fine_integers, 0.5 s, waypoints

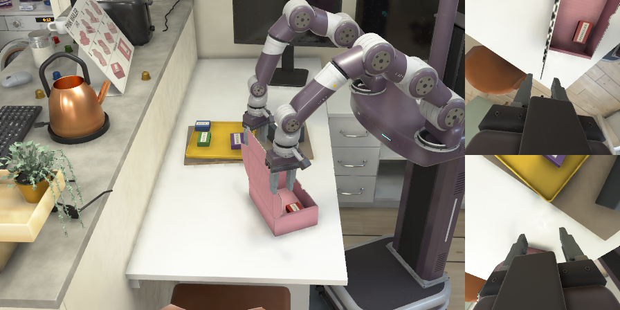R 454 -256 123, 7 1 -100, -92 -38 -7, 67. L 540 149 229, 9 -1 -100, -100 0 -9, 40. Base. Camera 1055 1250 1164, -27 -79 -56, -93 35 -5
45411,-25615,12296,-25691,17234,-773,6686,54048,14865,22888,-21791,21835,-1054,4031,0,0,0

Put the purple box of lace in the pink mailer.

46427,-39897,11296,-20021,23960,-162,6686,54032,14895,22910,-21762,21795,-1041,4031,-18,-18,6
